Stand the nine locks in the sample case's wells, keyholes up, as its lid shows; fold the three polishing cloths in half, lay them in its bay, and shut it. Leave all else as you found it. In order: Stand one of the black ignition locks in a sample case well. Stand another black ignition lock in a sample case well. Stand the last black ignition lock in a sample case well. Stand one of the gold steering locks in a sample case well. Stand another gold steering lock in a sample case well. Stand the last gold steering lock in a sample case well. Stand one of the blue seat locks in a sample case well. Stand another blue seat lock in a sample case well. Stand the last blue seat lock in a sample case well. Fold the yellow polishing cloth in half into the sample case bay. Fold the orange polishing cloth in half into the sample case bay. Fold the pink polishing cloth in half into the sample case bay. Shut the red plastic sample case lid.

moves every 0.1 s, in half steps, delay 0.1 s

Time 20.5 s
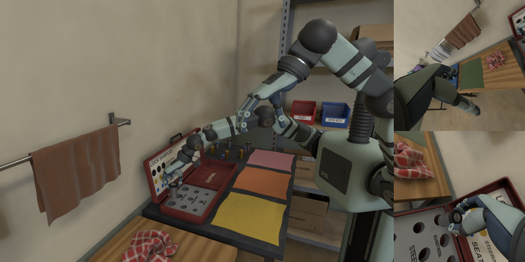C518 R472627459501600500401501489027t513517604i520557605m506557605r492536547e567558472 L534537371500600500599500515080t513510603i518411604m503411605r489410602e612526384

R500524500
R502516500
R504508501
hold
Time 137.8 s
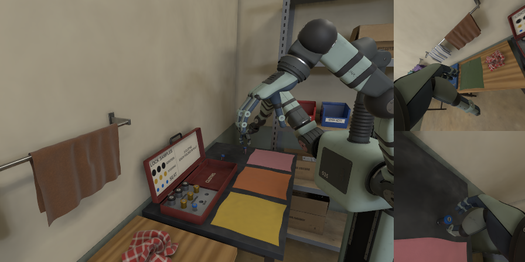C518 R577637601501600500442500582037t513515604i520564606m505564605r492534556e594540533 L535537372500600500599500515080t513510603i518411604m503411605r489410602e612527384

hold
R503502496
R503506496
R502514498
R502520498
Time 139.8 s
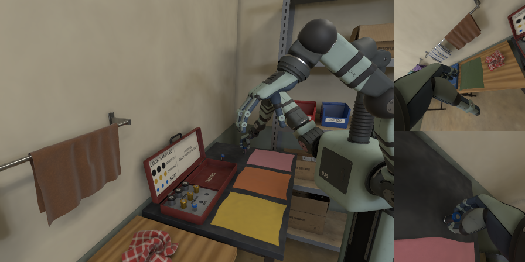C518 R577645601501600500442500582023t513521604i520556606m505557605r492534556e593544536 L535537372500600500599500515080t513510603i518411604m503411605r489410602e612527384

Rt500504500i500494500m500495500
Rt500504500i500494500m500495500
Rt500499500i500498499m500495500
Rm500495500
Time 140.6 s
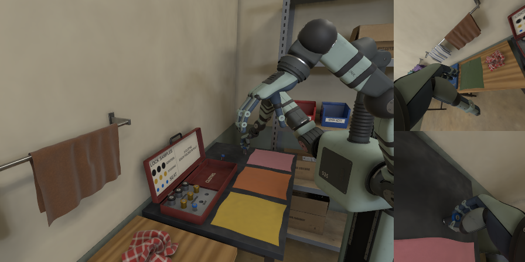C518 R577645601501600500442500582013t512524605i520549606m505550605r492534555e593544536 L535537372500600500599500515080t513510603i518411604m503411605r489410602e612527384

Ri499493498m500496498
Rr500500498
Rr500500498
Rt502510498r500500498
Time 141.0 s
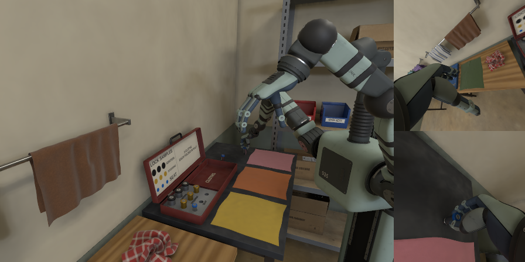C518 R577645601501600500442500582011t512525604i520549606m505550605r492534552e593544536 L535537372500600500599500515080t513510603i518411604m503411605r489410602e612527384

R502494498r500500498
R502486498r500500498
R502472498r500500498
R502458498
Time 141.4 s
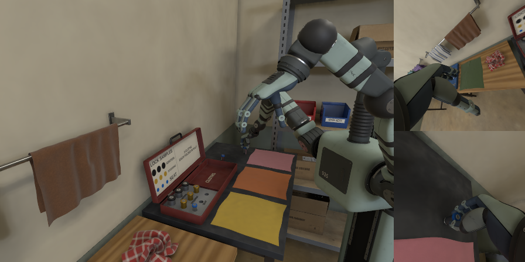C518 R577644601501600500442500582011t512525605i521549606m505550605r492534550e593543536 L535537372500600500599500515080t513510603i518411604m503411605r489410602e612527384

R502442498
R502428498r500501499e494476462
R493430483500496500500e482480452
R479450456500488500500e485478447
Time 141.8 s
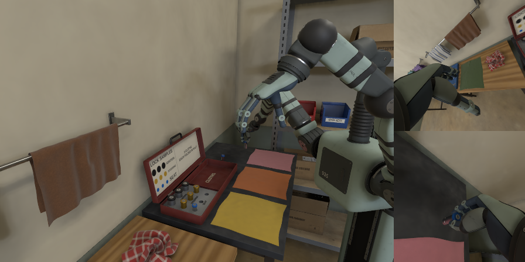C518 R577631601501600500442500582011t512526605i521549606m505550605r492534549e594538529 L535537372500600500599500515080t513510603i518411604m503411605r489410602e612527384

R467470431500484502500
R459486418500480502500i498493497r499501499
R456494411500478502500
R456496411500478500500
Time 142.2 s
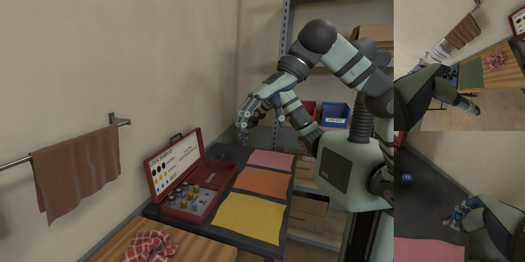C518 R570624587500600500433500575011t512526605i521549606m505550605r492535548e591533517 L535537372500600500599500515080t513510603i518411604m503411605r489410602e612527384

R456496413500478500500
R456496411500478502500
R456496411500478502500
R456496411500478502500t503511497i499492498r500501500
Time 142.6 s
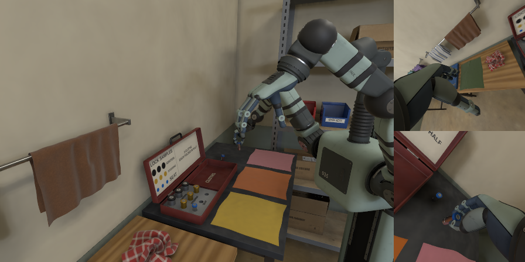C518 R559624568499600501422499562011t512526605i520549606m505550605r491536547e589531504 L534537372500600500599500515080t513510603i518411604m503411605r489410602e612527384

R456496411500478502500
R456496413500478502500
R456496413500478500500m500496498e493508436
R456496411500478500500e497508437
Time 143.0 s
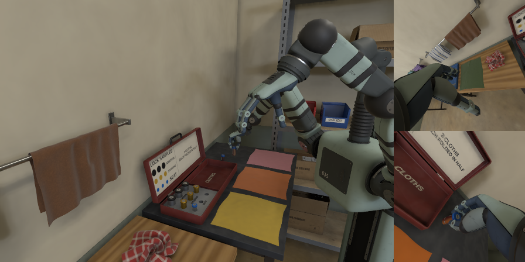C518 R549623549498600501412498548011t513526605i521549606m505550605r491537547e589531491 L535537372500600500599500515080t513510603i518411604m503411605r489410602e612527384

R458496412500478502500t502512496e507504448
R458496414500478502500
R456496413500478502500i498491497
R456496413500478502500e509506459
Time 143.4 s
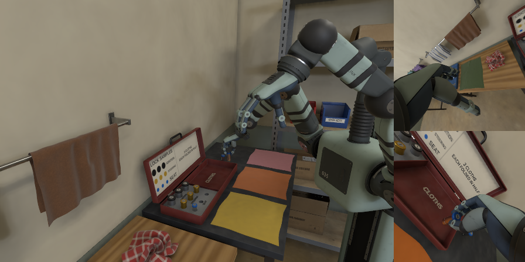C518 R538623529497600501405497532011t513526604i521549606m505549605r491537547e589532477 L535537371500600500599500515080t513510603i518411604m503411605r489410602e612527384

R456496413500478502500e521494481
R456496413500478502500e524486500
R456496415500478502500e519488505
R456496413500478502500e509492506
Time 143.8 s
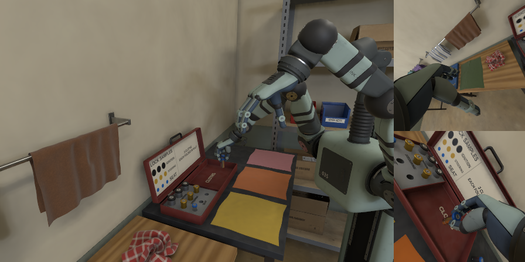C518 R528622510496600500401496516011t513526604i521549606m505549605r491537547e593531472 L535537371500600500599500515080t513510603i518411604m503411605r489410602e612527384

R456496413500478502500e501498504
R456494413500478502500e495500507
R456496413500478502500e490502512
R456496415500478502500e482506509
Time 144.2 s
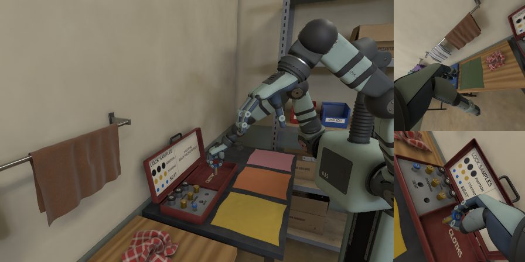C518 R517622490496600499400496499011t513526604i521549606m505549605r491537547e595530473 L535537371500600500599500515080t513510603i518411604m503411605r489410602e612527384

R457496418500480502500e478514498
R461496420500480502500e475514504
R466498427500480502500e473516503
R469500442500482502500e474518498
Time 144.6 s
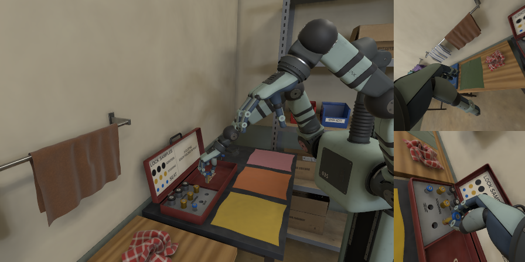C518 R507621472495600499402495483011t513526604i521549606m505549605r491537547e591532474 L535537371500600500599500515080t513510603i518411604m503411605r489410602e612527384

R477512455500488502500
R487532471500494500500
R494542487
R499542496
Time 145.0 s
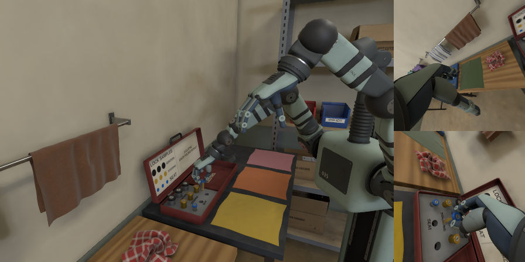C518 R502625461495600498404494474011t513526604i521549606m505549605r491537547e585536473 L535537371500600500599500515080t513510603i518411604m503411605r489410602e612527384

R502536500e478516508
R504528501e479512517
R504520503i497490496m500497499e484510511
R502514502
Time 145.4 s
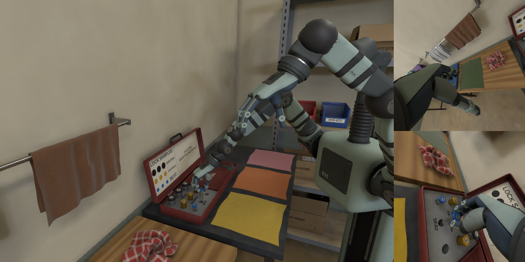C518 R501633461495600498404494474011t513526604i521549606m505549605r491537547e581540474 L535537371500600500599500515080t513510603i518411604m503411605r489410602e612527384

R502508500
hold
hold
R502498500
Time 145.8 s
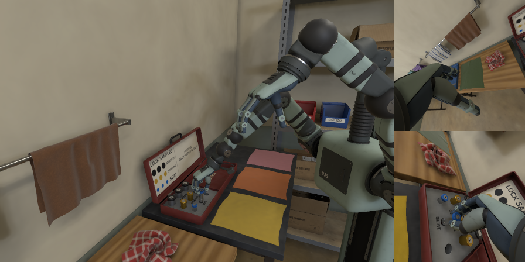C518 R501635461494600498404494474011t513526604i521548606m506549605r491537547e579541474 L535537371500600500599500515080t513510603i518411604m503411605r489410602e612526384

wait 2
Rt504513497i497491497
hold
R502498502
hold
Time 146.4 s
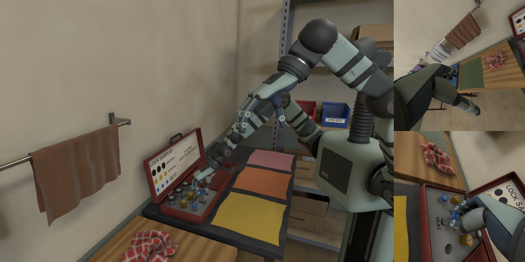C518 R501635461494600498404494474011t514526605i520549606m505549605r491537547e579541474 L535537371500600500599500515080t513510603i518411604m503411605r489410602e612527384

hold
hold
R502500502496500499500t501512496
R499502504494500497500
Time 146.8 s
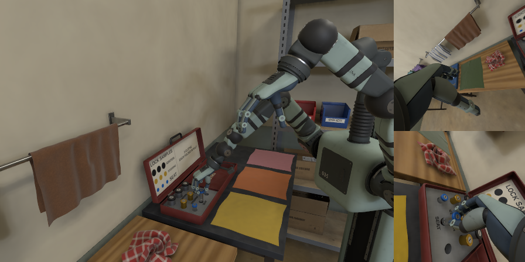C518 R501635461495600498404494474011t514526605i520550606m505549605r491537547e579541474 L535537371500600500599500515080t513510603i518411604m503411605r489410602e612527384

R500504502
R502504502
R502504500
R502504500
